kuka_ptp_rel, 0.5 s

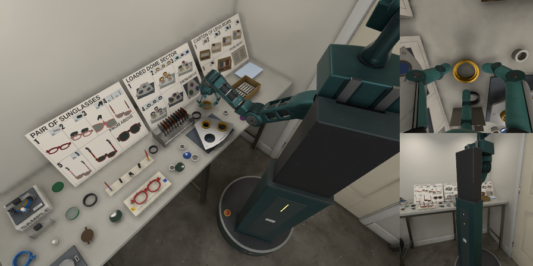R joints -71 34 81 -25 -83 -144, 296 483 39, 0 0 -100, -86 -51 0, 70, tips 0 -43 153, 38 22 152, -37 22 153. Torso joints 677. Base. Camera -548 277 965, 55 16 -82, 30 -95 2

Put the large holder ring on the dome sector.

PTP_REL {A1 -0.04, A2 -0.78, A3 -2.33, A4 -0.22, A5 2.80, A6 1.36}
GRIP(66.4)
SET_thumb({thumb_x 0.0, thumb_y 0.9, thumb_z 0.0})
SET_index({index_x -0.5, index_y -0.6, index_z 0.0})
SET_middle({middle_x 1.4, middle_y -0.5, middle_z 0.0})
